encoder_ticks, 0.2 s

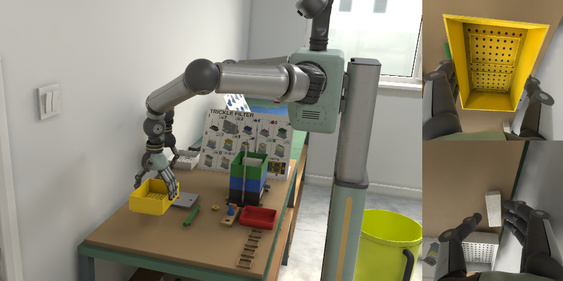R joints 87 -3 -127 42 -61 24 130, 662 -70 76, 0 -1 -100, 98 22 0, 40, tips 0 -29 145, 23 28 147, 0 28 147, -23 28 147. L joints 101 44 -125 93 -63 7 -40, 546 313 123, -1 0 -100, 100 3 -1, 114, tips 0 65 146, 23 -66 148, 0 -66 148, -23 -66 147. Torso joints 772. Base. Camera -7 1594 739, 26 -92 -29, -96 -28 4
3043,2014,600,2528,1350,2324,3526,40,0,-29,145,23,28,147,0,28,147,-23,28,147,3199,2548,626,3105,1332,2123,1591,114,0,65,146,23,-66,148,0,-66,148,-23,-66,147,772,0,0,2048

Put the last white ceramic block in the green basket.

3028,2022,607,2533,1362,2310,3528,43,0,-31,145,23,30,147,0,30,147,-23,30,147,3200,2548,626,3106,1331,2124,1592,99,0,21,146,23,-42,151,0,-42,151,-23,-42,151,772,0,0,2048
